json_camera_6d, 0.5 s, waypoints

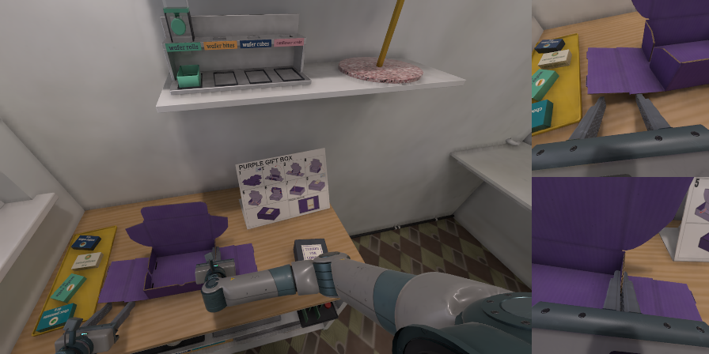R -202 300 852, -22 -14 96, 97 -8 21, 3. L -491 434 708, -8 -4 100, 99 -9 8, 64. Base. Camera 819, 0 -74 -67
{"right": {"position": [-0.202, 0.300, 0.852], "rotation": [-0.048, -0.986, -0.157, 0.974, -0.081, 0.214], "gripper": 0.003}, "left": {"position": [-0.491, 0.434, 0.708], "rotation": [-0.082, -0.996, -0.044, 0.993, -0.086, 0.081], "gripper": 0.064}, "base": [0.000, 0.000, 0.000]}

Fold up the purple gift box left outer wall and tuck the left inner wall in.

{"right": {"position": [-0.203, 0.304, 0.858], "rotation": [-0.124, -0.975, -0.183, 0.975, -0.154, 0.160], "gripper": 0.000}, "left": {"position": [-0.472, 0.367, 0.692], "rotation": [-0.229, -0.973, 0.031, 0.906, -0.225, -0.359], "gripper": 0.064}, "base": [0.000, 0.000, -0.001]}
